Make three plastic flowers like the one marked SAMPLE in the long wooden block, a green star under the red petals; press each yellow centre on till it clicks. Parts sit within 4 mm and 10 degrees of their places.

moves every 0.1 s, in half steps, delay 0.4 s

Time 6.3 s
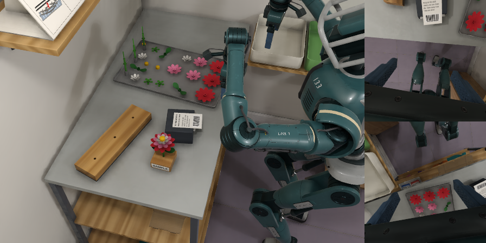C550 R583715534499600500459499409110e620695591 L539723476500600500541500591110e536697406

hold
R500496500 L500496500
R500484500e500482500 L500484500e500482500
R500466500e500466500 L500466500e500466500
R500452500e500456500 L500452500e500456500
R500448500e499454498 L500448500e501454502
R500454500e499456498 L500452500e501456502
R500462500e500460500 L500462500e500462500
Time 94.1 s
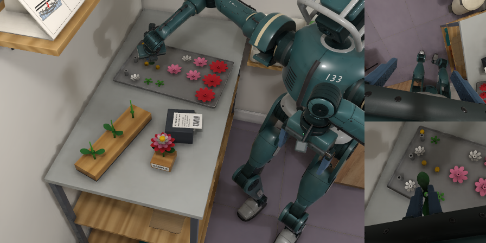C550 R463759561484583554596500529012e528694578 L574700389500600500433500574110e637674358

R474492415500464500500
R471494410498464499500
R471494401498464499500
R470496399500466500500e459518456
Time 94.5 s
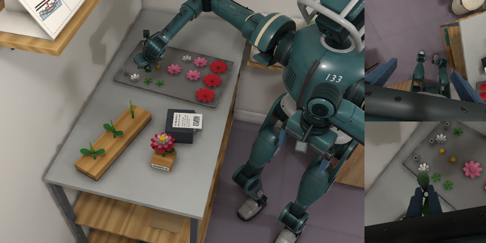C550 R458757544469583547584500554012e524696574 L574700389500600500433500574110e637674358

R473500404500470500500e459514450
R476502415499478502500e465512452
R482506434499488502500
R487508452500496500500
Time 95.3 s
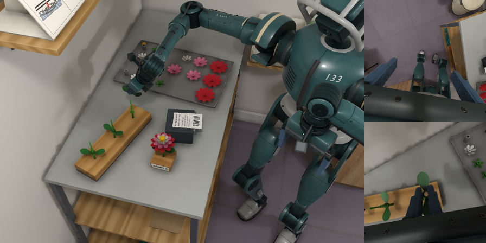C550 R447755505452582530554501584012e508704555 L574700389500600500433500574110e637674358

R500500500
hold
hold
R500504500
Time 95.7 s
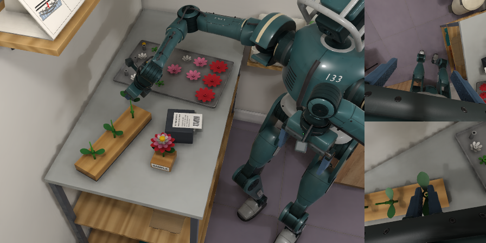C550 R446757502452583530554500584012e507705553 L574700389500600500433500574110e637674358

R498512499
R498522499
R500530500
R500534500
R500534500
R501528498
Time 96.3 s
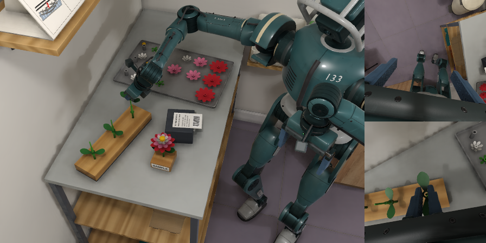C550 R446758502452583530554500584012e506705553 L574700389500600500433500574110e637674358

R502520501
R500516500
R500514500
hold
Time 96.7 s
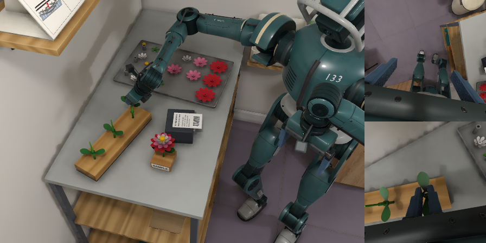C550 R446765502452583530554500584012e506707552 L574700389500600500433500574110e637674358

hold
hold
R500502500
R500506500
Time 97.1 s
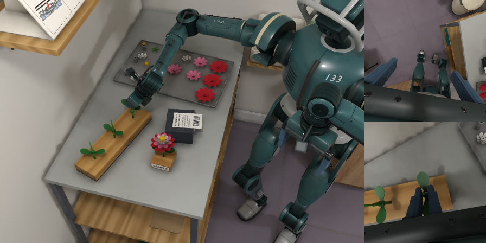C550 R446769502452583530554500584012e506708551 L574700389500600500433500574110e637674358

R500510500
R500512500
R500512500
R500512500
R500512500
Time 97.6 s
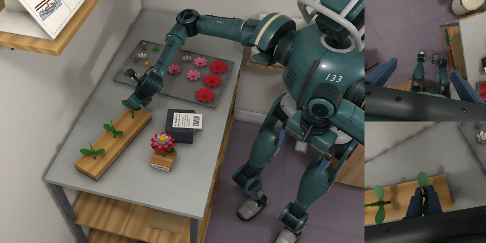C550 R446770502452583530554500584012e506708551 L574700389500600500433500574110e637674358

R500512500
R500510500
R500510500
R500512500
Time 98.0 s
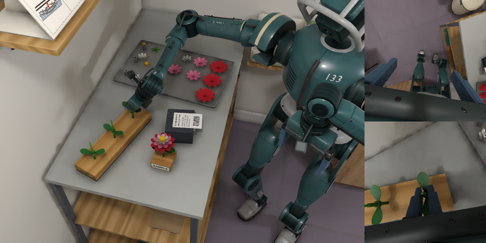C550 R446772502452583530554501584012e506709551 L574700389500600500433500574110e637674358

R500512500
R500508500
R500504500
hold
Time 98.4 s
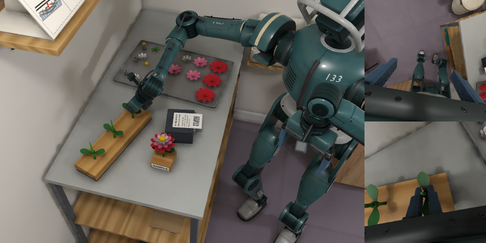C550 R446774502452583530554500584012e506709551 L574700389500600500433500574110e637674358

hold
R502502501500500500515
R502502501500500500509
hold
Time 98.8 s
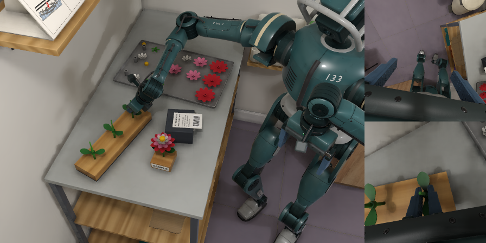C550 R446776502452583530554501584012e506710550 L574700389500600500433500574110e637674358

hold
R498490499
R498474499
R500452500
R500432500
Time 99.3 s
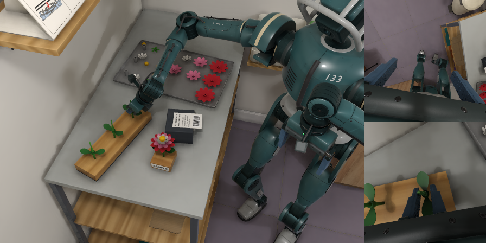C550 R446776502452583530554501584021e506710550 L574700389500600500433500574110e637674358

R496420505500500500523
R492418519
R485434543
R479464575500498500500
